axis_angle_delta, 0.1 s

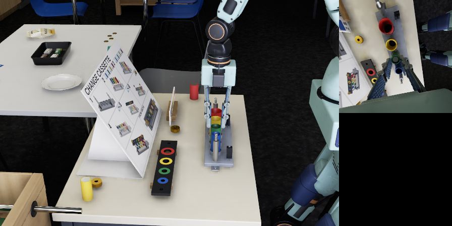R 374 -60 900, 1 0 -100, -100 1 -1, 29. Base. Camera 408 1173 1548, 8 -89 -45, -100 -8 -2

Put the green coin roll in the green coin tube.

position: 0.0 0.0 0.0; gripper: 3.8
base: 0.0 0.0 0.0
